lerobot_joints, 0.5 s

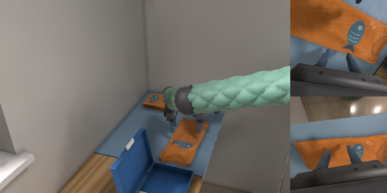R joints -5 39 -15 116 33 -94 28, 549 -375 85, 7 -1 -100, 2 100 -1, 52. L joints 69 -14 -109 55 -96 69 -107, 693 -358 83, -8 2 -100, 1 100 2, 52. Torso joints 946. Base. Camera 448 1051 1008, 25 -86 -45, -97 -25 -5
{"right_j1.pos": -4.5, "right_j2.pos": 38.9, "right_j3.pos": -14.9, "right_j4.pos": 115.6, "right_j5.pos": 33.4, "right_j6.pos": -93.5, "right_j7.pos": 27.7, "right_grip.pos": 47, "left_j1.pos": 68.7, "left_j2.pos": -14.1, "left_j3.pos": -109.2, "left_j4.pos": 55.2, "left_j5.pos": -96.2, "left_j6.pos": 69.2, "left_j7.pos": -107.3, "left_grip.pos": 47, "t1.pos": 945.7, "forward.pos": 0.0, "left.pos": 0.0, "turn_left.pos": 0.0}

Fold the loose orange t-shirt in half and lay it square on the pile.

{"right_j1.pos": -4.4, "right_j2.pos": 35.0, "right_j3.pos": -15.8, "right_j4.pos": 114.3, "right_j5.pos": 29.8, "right_j6.pos": -93.8, "right_j7.pos": 33.9, "right_grip.pos": 47, "left_j1.pos": 66.7, "left_j2.pos": -16.3, "left_j3.pos": -109.8, "left_j4.pos": 51.0, "left_j5.pos": -96.0, "left_j6.pos": 68.4, "left_j7.pos": -116.4, "left_grip.pos": 47, "t1.pos": 945.7, "forward.pos": 0.2, "left.pos": 0.0, "turn_left.pos": 0.0}
